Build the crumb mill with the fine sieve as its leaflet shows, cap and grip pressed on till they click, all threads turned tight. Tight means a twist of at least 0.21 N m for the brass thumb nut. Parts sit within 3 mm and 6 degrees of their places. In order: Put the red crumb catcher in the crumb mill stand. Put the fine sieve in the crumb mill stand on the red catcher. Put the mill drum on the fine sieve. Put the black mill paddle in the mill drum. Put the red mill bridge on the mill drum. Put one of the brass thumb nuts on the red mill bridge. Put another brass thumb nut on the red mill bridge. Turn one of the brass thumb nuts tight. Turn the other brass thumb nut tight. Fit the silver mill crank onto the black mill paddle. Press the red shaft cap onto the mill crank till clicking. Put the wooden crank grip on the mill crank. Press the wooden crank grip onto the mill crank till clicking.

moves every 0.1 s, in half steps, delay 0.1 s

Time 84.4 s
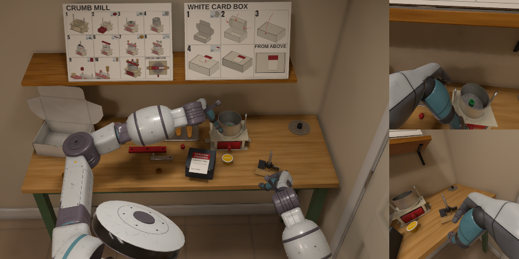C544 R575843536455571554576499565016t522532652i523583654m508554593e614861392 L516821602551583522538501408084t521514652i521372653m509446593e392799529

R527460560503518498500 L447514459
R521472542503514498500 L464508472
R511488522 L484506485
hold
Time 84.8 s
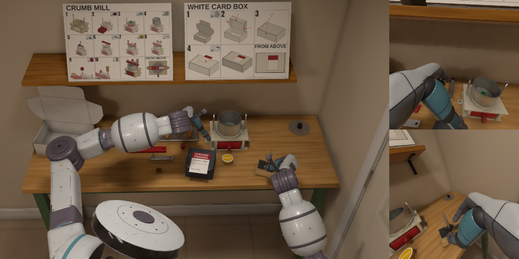C544 R581834549463570561583497555018t522531653i523585655m509554593e610860409 L504824593551583522538501407084t521514652i521372653m509446593e378801526

hold
hold
R500498500
hold
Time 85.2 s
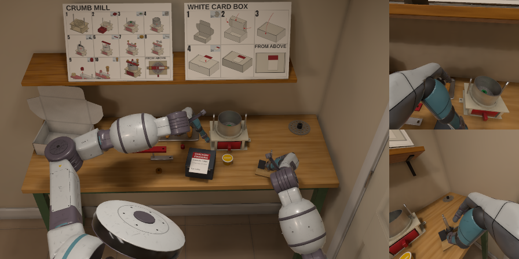C544 R582833550464570561584496554018t522531653i523585655m509554593e610860410 L504824592550584521538501407084t521514652i521372653m509446593e378801526

R500500500
hold
hold
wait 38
R505492516500506500500
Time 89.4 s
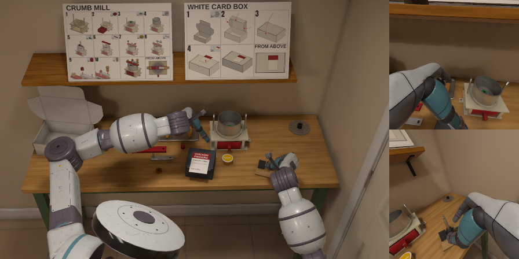C544 R582833550464570561584496554018t522531653i523585655m509554593e610860410 L504824592550584521538501407084t521514652i521372653m509446593e378801526

R511486534500510500500e493490540
R508492548499510498500 Le497492500
R505504551499510498500
R497518540
